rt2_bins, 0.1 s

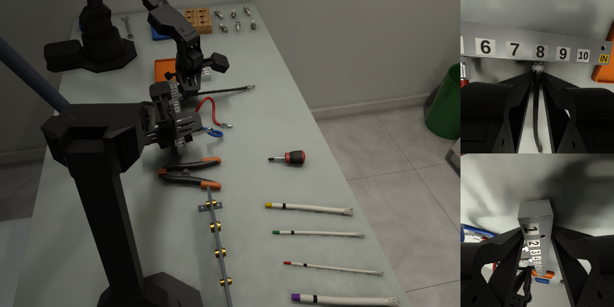R 213 -40 22, 22 39 -90, -98 12 -18, 30. L 270 124 32, -9 17 -98, 9 98 16, 10. Camera 151 -651 672, 20 62 -76, 95 -32 0

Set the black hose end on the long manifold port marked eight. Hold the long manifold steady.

0 128 128 128 128 128 128 156 128 128 128 114 130 125 231
